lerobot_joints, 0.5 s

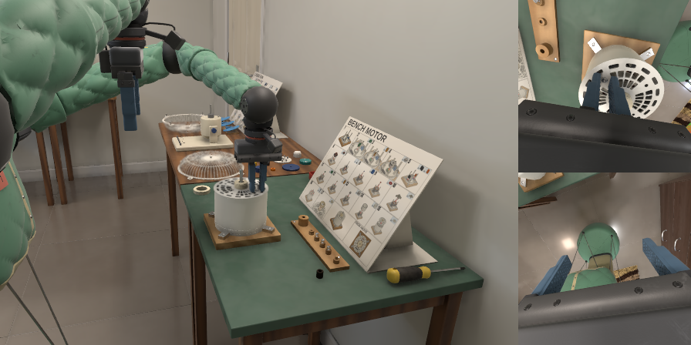R joints 127 54 -87 132 -51 100 -98, 453 -183 368, 0 0 -100, 0 -100 0, 110. L joints 110 27 -105 104 105 -81 -16, 729 -6 139, 0 0 -100, -100 -2 0, 14. Torso joints 516. Camera 511 -947 540, 21 91 -35, 98 -22 3
{"right_j1.pos": 127.2, "right_j2.pos": 54.4, "right_j3.pos": -86.5, "right_j4.pos": 132.1, "right_j5.pos": -51.3, "right_j6.pos": 99.5, "right_j7.pos": -98.3, "right_grip.pos": 100, "left_j1.pos": 109.6, "left_j2.pos": 27.3, "left_j3.pos": -104.8, "left_j4.pos": 104.0, "left_j5.pos": 105.3, "left_j6.pos": -80.5, "left_j7.pos": -15.7, "left_grip.pos": 13, "t1.pos": 516.0}

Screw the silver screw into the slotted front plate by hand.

{"right_j1.pos": 127.2, "right_j2.pos": 54.4, "right_j3.pos": -86.5, "right_j4.pos": 132.1, "right_j5.pos": -51.2, "right_j6.pos": 99.5, "right_j7.pos": -98.3, "right_grip.pos": 100, "left_j1.pos": 114.4, "left_j2.pos": 26.0, "left_j3.pos": -110.7, "left_j4.pos": 103.9, "left_j5.pos": 109.1, "left_j6.pos": -76.1, "left_j7.pos": 47.3, "left_grip.pos": 13, "t1.pos": 515.8}
